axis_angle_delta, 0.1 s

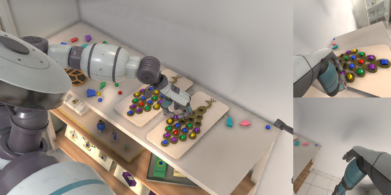R 718 -381 264, 0 0 -100, 100 0 0, 119, tips 21 -14 152, 30 130 154, 6 130 155. L 722 156 16, 0 0 -100, -71 71 0, 4, tips 24 -40 132, 27 -72 135, 9 -55 79. Base. Camera 2 -543 1083, 45 56 -69, 77 -64 -1

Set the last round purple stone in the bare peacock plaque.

right position: 0.1 0.0 0.0; rotation: 0.63 0.76 -0.15 0.1
left position: -0.1 0.0 0.1; rotation: 0.62 0.77 -0.12 0.3; gripper: 0.2; middle: 0.0 0.1 0.0
base: 0.0 0.0 0.0
